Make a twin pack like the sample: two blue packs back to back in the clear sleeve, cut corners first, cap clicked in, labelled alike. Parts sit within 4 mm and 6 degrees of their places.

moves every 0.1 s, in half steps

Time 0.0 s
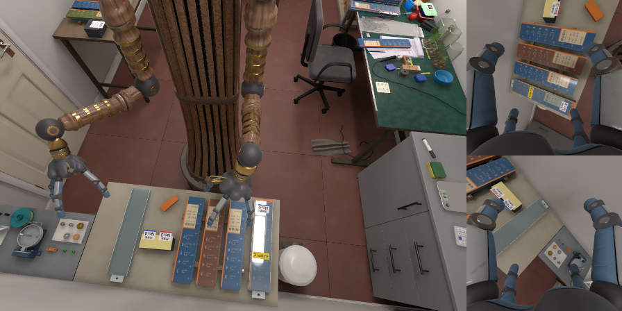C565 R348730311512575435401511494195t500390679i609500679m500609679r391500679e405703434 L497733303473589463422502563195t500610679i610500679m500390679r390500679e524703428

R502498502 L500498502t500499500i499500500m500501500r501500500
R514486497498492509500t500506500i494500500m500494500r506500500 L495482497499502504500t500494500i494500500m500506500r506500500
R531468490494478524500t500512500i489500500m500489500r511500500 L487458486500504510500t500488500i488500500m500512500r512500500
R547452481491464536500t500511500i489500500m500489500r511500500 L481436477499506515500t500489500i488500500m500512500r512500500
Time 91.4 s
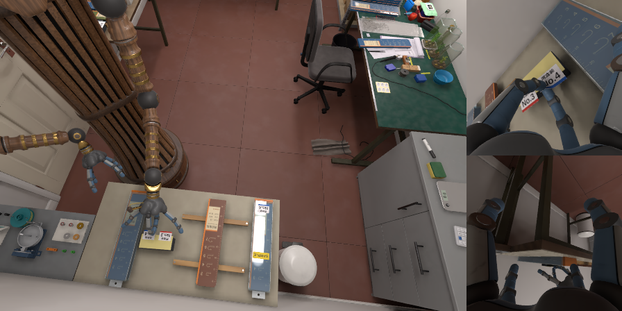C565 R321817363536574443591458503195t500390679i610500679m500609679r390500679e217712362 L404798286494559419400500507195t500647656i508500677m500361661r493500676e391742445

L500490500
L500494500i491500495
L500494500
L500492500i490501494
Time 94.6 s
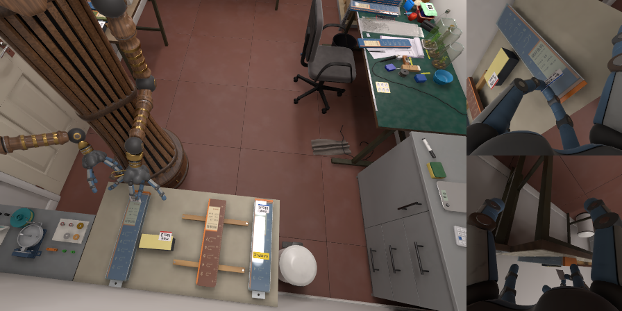C565 R321817362536574443591458502195t500390679i610500679m500609679r390500679e217712362 L380793329490576436401500516195t500649654i509500677m500362662r493500676e381748478

hold
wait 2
L502500502
hold
hold
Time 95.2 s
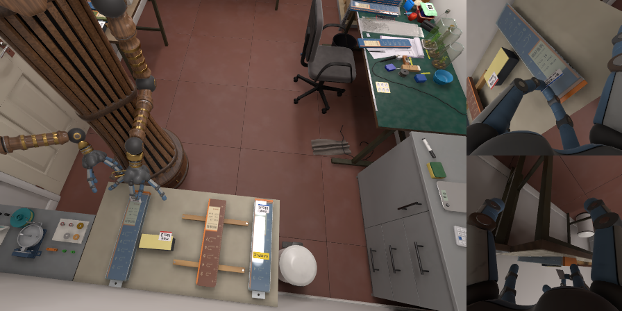C565 R321817363536574443591458503195t500390679i610500679m500609679r390500679e217712362 L380793329490577436401500516195t500649654i509500677m500362662r493500676e381748477

hold
L500510502501500506500
L502524502502500512500
L502524500508500509500
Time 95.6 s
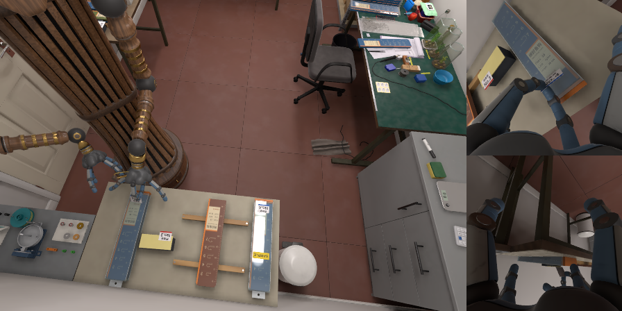C565 R321817363536574443591458503195t500390679i610500679m500609679r390500679e217712362 L380797329486577438401495515195t500649654i509500677m500362662r493500676e381748477

L500518500515500505500
L500510500529500501500
L500504500540502496500
L500500498544502494500
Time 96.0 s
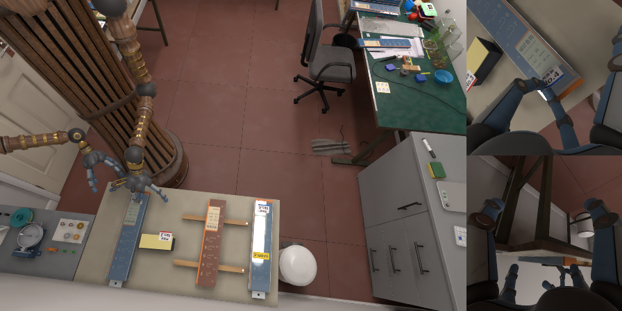C565 R321817363536574443591458502195t500390679i610500679m500609679r390500679e217712362 L380799329487589457401492515195t500649654i509500677m500362662r493500676e384747465

L498502498546500493500
L500504498546500493500
L501504496546500493500
L499504496546500493500
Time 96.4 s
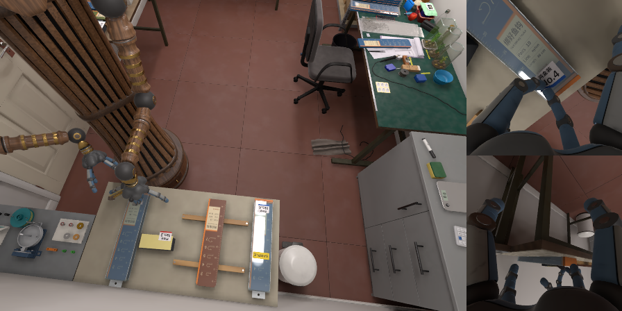C565 R321817362536574443591458503195t500390679i610500679m500609679r390500679e217712362 L380801329492599490401493512195t500649654i509500677m500362662r493500676e387742443

L499504496542500494500
L500506498524500495500
L498506502508500498500i499500499m500499499
L501508506
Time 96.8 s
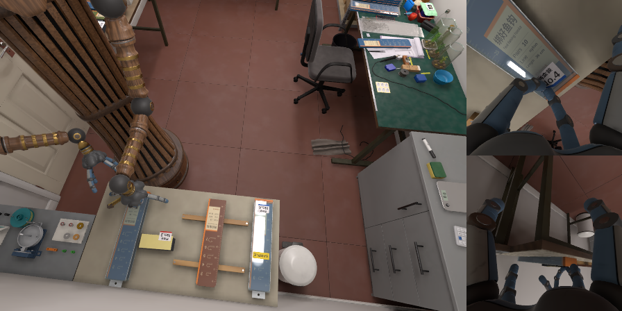C565 R321817362536574443591458502195t500390679i610500679m500609679r390500679e217712362 L380802328495600505401494511195t500649654i508500676m500362662r491500677e388736429

L501508506r506500496
L501510504i500500501m500499499
L501512504r504500498
hold
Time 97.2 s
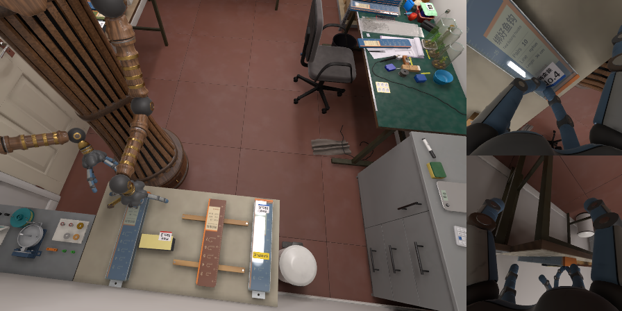C565 R321817363536574443591458503195t500390679i610500679m500609679r390500679e217712362 L380803328495600505401494511195t500649654i508500676m500363662r491500677e388736429

Li501500501
hold
Lm500499499
Lr502500499
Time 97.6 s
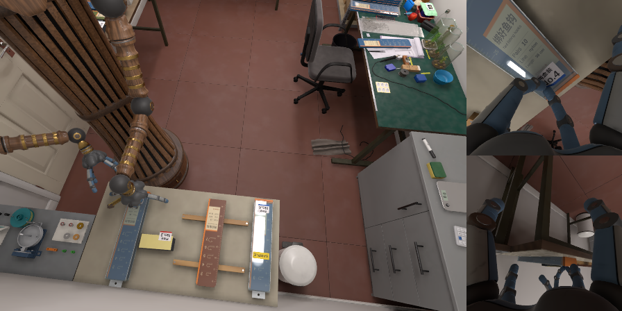C565 R321817363536574443591458503195t500390679i610500679m500609679r390500679e217712362 L380803328495600505401494511195t500649654i508501676m500363662r491500677e388736429

L499512504t500498502m500497498
L499514504
L501516504
Li499500500
Lm500498499
hold
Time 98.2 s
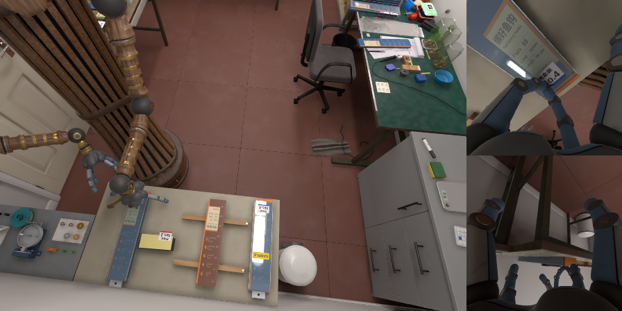C565 R321817363536574443591458503195t500390679i610500679m500609679r390500679e217712362 L380803328495600505401494511195t500647656i508501676m500361661r491500677e388736429

hold
Li504500503r494500501
Li506500504
Li507500505r493500501
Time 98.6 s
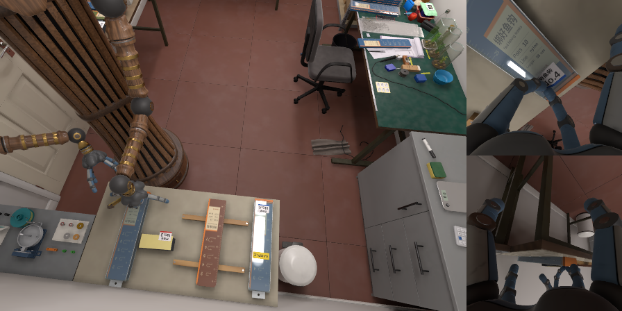C565 R321817363536574443591458503195t500390679i610500679m500609679r390500679e217712362 L380803328495600505401494511195t500647656i507501675m500360660r489501676e388736429

Li510500506r493500501
Li513500507r493500501
Li514499507r493499500
Lr493499500
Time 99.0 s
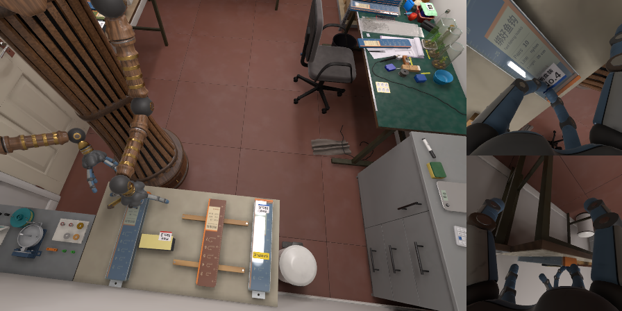C565 R321817363536574443591458503195t500390679i610500679m500609679r390500679e217712362 L380803328495600505401494511195t500647656i506501675m500360660r484501676e388736429

Li514499507r493499500
Lr493500500
Lr493500500
Li514500507r493500499
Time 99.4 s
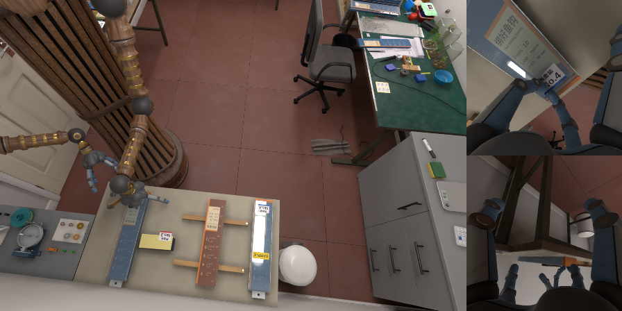C565 R321817362536574443591458502195t500390679i610500679m500609679r390500679e217712362 L380803328495600505401494511195t500647656i506500674m500360660r478500675e388736429

Lr494501499
L500510508r494500499
L499498506r492500501
L501486504i510500506r491500502
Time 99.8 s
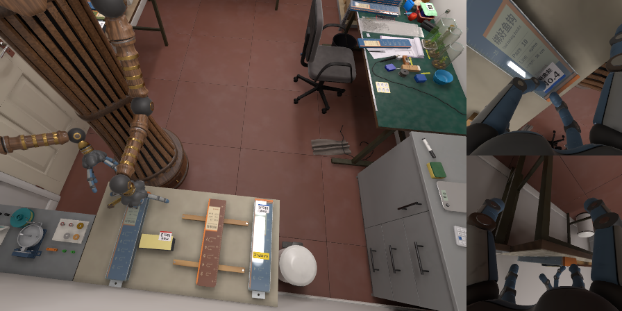C565 R321817363536574443591458503195t500390679i610500679m500609679r390500679e217712362 L380803329495600505401494511195t500647656i510500676m500360660r469500674e388736429

L500486492i507501505r490500502
L499492482i500501502r492500502
L497510486i495500499r494500502
L500520498i493499498r497500502
